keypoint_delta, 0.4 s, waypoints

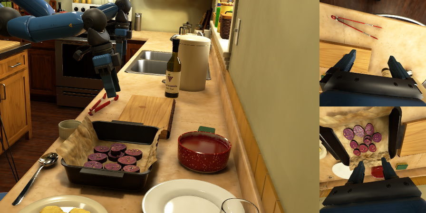R -125 330 1066, 29 96 -2, 10 -1 100, 50. L -161 326 1647, 0 100 0, 10 0 100, 94. Camera 1478, 2 33 94, 100 -7 0

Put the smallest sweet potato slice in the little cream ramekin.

R507500477512496498512497498 L500500500
